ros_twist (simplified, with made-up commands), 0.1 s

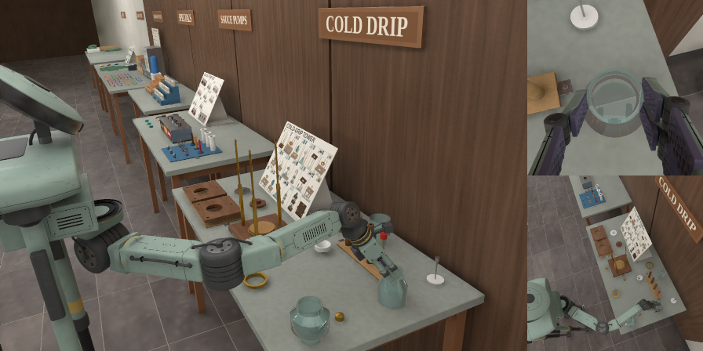R 962 -252 104, 55 -15 -82, -27 -96 0, 51. Base. Camera 251 -1097 854, 35 86 -38, 91 -40 -7

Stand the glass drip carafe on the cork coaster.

twist: {linear: {x: -0.001, y: -0.001, z: 0.102}, angular: {x: 0.00, y: 0.00, z: 0.00}}
gripper: {position: 0.043}
cmd_vel: {linear: {x: 0.000, y: 0.000}, angular: {z: 0.00}}
